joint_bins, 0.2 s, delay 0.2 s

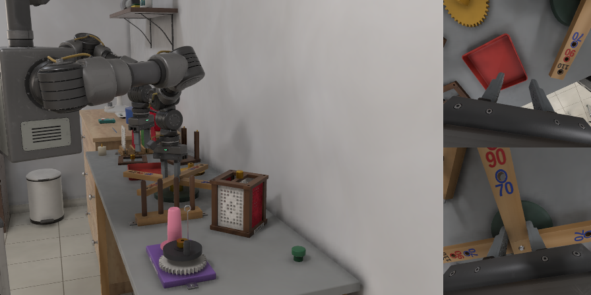R joints 97 -8 -120 82 -64 12 -28, 501 3 69, -2 -6 -100, -47 88 -4, 35. L joints 105 32 -119 101 -67 8 96, 530 261 132, 0 0 -100, -88 -48 0, 50. Torso joints 767. Base. Camera -291 -1338 541, 59 78 -23, 80 -60 0

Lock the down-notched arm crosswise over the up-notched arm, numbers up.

126 129 128 128 130 126 127 1 128 128 128 128 128 128 128 117 128 128 128 128
